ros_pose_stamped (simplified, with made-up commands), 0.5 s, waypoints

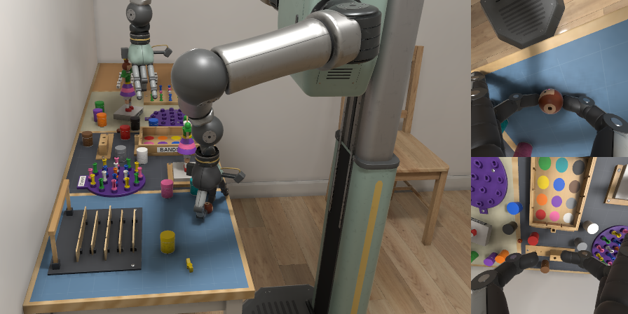R 509 -330 192, 0 1 -100, -17 99 0, 28, tips 0 -24 129, 23 102 130, 0 22 131, -23 102 129. L 344 101 7, -2 -5 -100, 43 90 -5, 27, tips 0 25 128, 23 -93 137, 0 -20 130, -23 -89 140. Base. Camera 479 1218 723, -16 -88 -44, -99 16 5
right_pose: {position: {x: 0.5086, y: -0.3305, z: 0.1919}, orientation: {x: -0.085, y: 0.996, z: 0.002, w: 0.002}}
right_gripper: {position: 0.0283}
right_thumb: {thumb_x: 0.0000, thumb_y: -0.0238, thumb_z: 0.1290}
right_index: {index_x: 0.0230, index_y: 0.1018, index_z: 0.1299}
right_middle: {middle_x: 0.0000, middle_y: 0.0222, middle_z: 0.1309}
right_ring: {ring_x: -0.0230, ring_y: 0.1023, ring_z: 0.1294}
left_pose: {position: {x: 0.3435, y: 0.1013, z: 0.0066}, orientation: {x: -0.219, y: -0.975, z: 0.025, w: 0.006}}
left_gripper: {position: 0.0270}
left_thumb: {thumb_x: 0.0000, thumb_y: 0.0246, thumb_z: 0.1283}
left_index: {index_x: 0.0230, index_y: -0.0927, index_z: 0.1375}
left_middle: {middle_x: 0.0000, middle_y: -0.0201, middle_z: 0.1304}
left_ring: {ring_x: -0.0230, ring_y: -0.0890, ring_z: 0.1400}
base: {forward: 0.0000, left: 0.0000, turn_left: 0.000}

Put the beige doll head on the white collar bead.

right_pose: {position: {x: 0.5086, y: -0.3306, z: 0.1919}, orientation: {x: -0.085, y: 0.996, z: 0.003, w: 0.002}}
right_gripper: {position: 0.0288}
right_thumb: {thumb_x: 0.0000, thumb_y: -0.0237, thumb_z: 0.1291}
right_index: {index_x: 0.0230, index_y: 0.1027, index_z: 0.1295}
right_middle: {middle_x: 0.0000, middle_y: 0.0225, middle_z: 0.1308}
right_ring: {ring_x: -0.0230, ring_y: 0.1022, ring_z: 0.1295}
left_pose: {position: {x: 0.3443, y: 0.1003, z: 0.0529}, orientation: {x: -0.219, y: -0.975, z: 0.026, w: 0.006}}
left_gripper: {position: 0.0121}
left_thumb: {thumb_x: 0.0000, thumb_y: 0.0203, thumb_z: 0.1268}
left_index: {index_x: 0.0230, index_y: -0.0869, index_z: 0.1410}
left_middle: {middle_x: 0.0000, middle_y: -0.0134, middle_z: 0.1276}
left_ring: {ring_x: -0.0230, ring_y: -0.0889, ring_z: 0.1403}
